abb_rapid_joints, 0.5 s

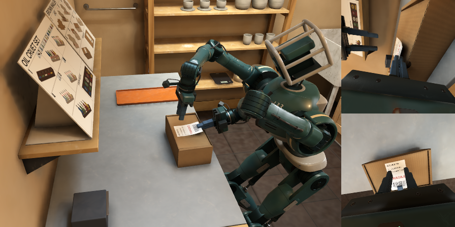R joints 124 11 -106 72 -63 89 57, 515 -30 1024, 15 -1 -99, 0 -100 1, 32. L joints 123 -2 -116 128 -138 101 45, 427 -17 959, 97 0 -25, -25 1 -97, 0. Torso joints 263. Base. Camera 804 982 1728, -20 -81 -55, -98 22 3
T_ROB_R: MoveAbsJ [123.8,11.4,-105.8,72.4,-63.4,88.6,57.2], vmax, fine, tool0;
T_ROB_R: g_MoveTo 32.2;
T_ROB_L: MoveAbsJ [122.6,-1.7,-115.9,128.2,-137.5,100.5,45.1], vmax, fine, tool0;
T_ROB_L: g_MoveTo 0.0;
Set_torso [262.6];
Set_base [0.0,0.0,0.0];

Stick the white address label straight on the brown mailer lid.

T_ROB_R: MoveAbsJ [118.3,10.6,-108.4,76.6,-67.5,81.4,61.1], vmax, fine, tool0;
T_ROB_L: MoveAbsJ [122.5,-1.7,-115.9,128.2,-137.5,100.6,45.0], vmax, fine, tool0;
Set_base [-0.1,0.0,0.0];
